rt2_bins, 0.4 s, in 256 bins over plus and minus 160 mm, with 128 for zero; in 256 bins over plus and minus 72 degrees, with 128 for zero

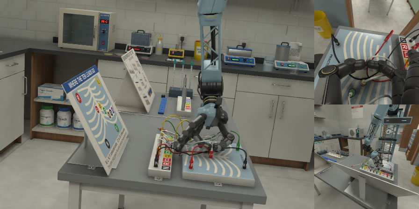R 518 -63 859, 13 77 -63, 99 -13 5, 0, tips 0 -14 157, 30 109 169, 0 10 160, -30 109 169. Camera 909 1137 1298, -15 -96 -24, -99 13 9

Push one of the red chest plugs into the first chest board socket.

0 127 128 134 128 128 128 239 128 114 132 128 139 120 128 148 135 128 139 120
